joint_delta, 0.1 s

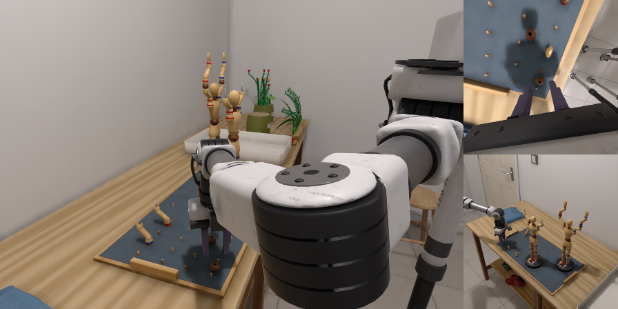R joints -71 90 103 130 99 79 0, 596 34 70, 0 -2 -100, -87 -50 1, 34. Torso joints 671. Base. Camera 395 523 486, 30 -89 -34, -94 -33 1

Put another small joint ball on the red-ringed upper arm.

R497493516493515491506500
